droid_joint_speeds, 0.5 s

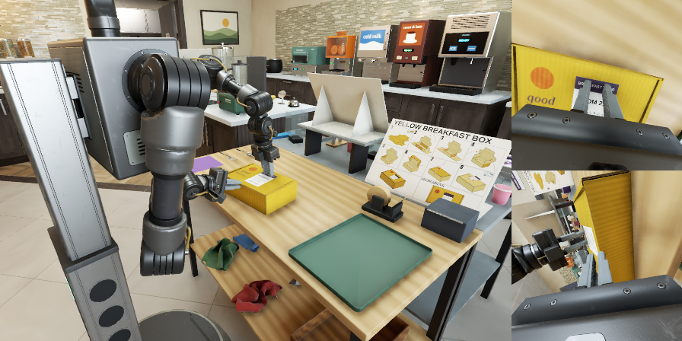R joints -12 -3 -65 112 69 -16 -113, 389 -16 882, 95 1 -33, -33 0 -95, 6. L joints 89 -7 -118 75 -62 -6 -6, 556 -15 877, 21 0 -98, 1 -100 0, 22. Torso joints 796. Base. Camera -181 -748 1349, 61 68 -41, 73 -68 -2

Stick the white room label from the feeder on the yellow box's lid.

[0.01, -0.02, 0.05, -0.05, -0.01, -0.12, 0.03, 1.00, 0.00, 0.00, 0.00, 0.00, 0.00, 0.00, 0.00, 0.80, 0.000, 0.000, 0.000, 0.000]
